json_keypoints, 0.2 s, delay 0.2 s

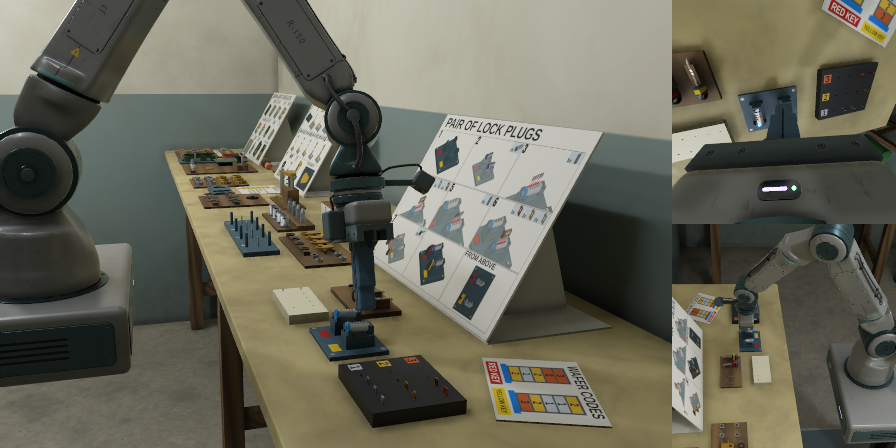R 456 -198 59, 0 -25 -97, 1 -97 25, 1. Camera 205 -948 331, 27 94 -22, 96 -27 0
{"arm": {"points": [456.0, -167.2, 175.5, 456.2, -187.8, 56.9, 456.4, -207.7, 62.1]}}

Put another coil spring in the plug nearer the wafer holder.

{"arm": {"points": [456.8, -165.0, 162.8, 457.2, -191.7, 45.4, 457.4, -210.8, 51.5]}}
